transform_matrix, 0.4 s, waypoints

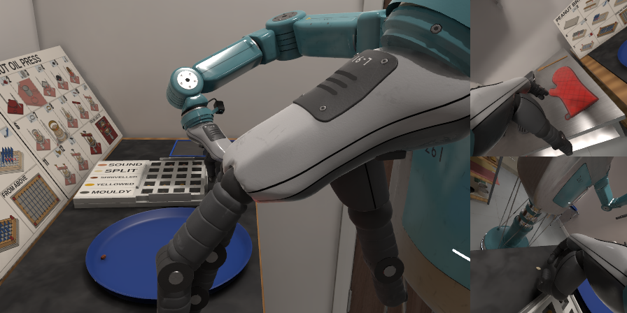R 377 -331 30, -2 5 -100, -42 91 6, 6, tips 18 31 106, 18 62 108, 7 43 74. L 446 244 236, 0 0 -100, -100 0 0, 96, tips 15 12 123, 21 -106 124, 4 -106 125. Base. Camera 517 422 391, -20 -92 -35, -98 21 0
right matrix: -0.907 -0.420 -0.022 0.377 -0.420 0.906 0.051 -0.331 -0.001 0.056 -0.998 0.030; gripper: 0.006; thumb: 0.018 0.031 0.106; index: 0.018 0.062 0.108; middle: 0.007 0.043 0.074
left matrix: 0.001 -1.000 0.000 0.446 -1.000 -0.001 0.000 0.244 0.000 0.000 -1.000 0.236; gripper: 0.096; thumb: 0.015 0.012 0.123; index: 0.021 -0.106 0.124; middle: 0.004 -0.106 0.125
base: 0.000 0.000 0.000

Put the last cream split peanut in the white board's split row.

right matrix: -0.904 -0.428 -0.023 0.376 -0.428 0.902 0.051 -0.331 -0.001 0.056 -0.998 0.027; gripper: 0.007; index: 0.018 0.063 0.108
left matrix: 0.001 -1.000 0.001 0.446 -1.000 -0.001 -0.001 0.244 0.001 -0.001 -1.000 0.237
